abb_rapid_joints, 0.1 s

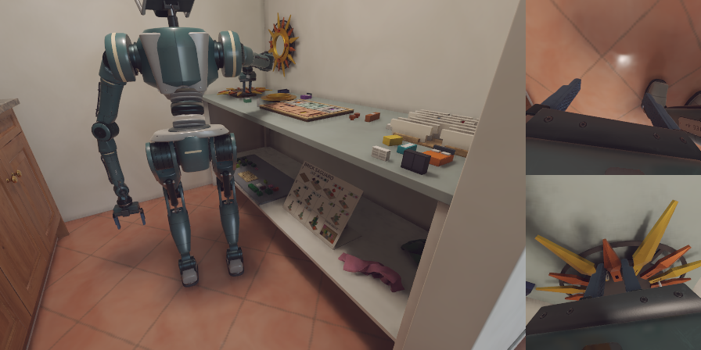R joints 78 46 -72 56 -106 70 8, 656 -410 858, 38 0 -92, -3 100 -2, 29. L joints 10 28 -109 30 -142 2 -112, 96 375 295, -1 1 -100, 0 -100 -1, 110. Torso joints 308. Base. Camera -1156 -16 1084, 87 -23 -43, -27 -96 -3
T_ROB_R: MoveAbsJ [78.0,45.5,-72.4,56.1,-105.9,70.4,7.5], vmax, fine, tool0;
T_ROB_R: g_MoveTo 28.6;
T_ROB_L: MoveAbsJ [9.5,28.1,-108.7,30.4,-141.9,1.7,-111.6], vmax, fine, tool0;
T_ROB_L: g_MoveTo 110.0;
Set_torso [307.5];
Set_base [0.0,0.0,0.0];

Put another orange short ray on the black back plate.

T_ROB_R: MoveAbsJ [77.4,45.4,-72.4,55.8,-106.0,69.7,7.5], vmax, fine, tool0;
T_ROB_R: g_MoveTo 18.6;
Set_base [-0.2,0.0,0.0];
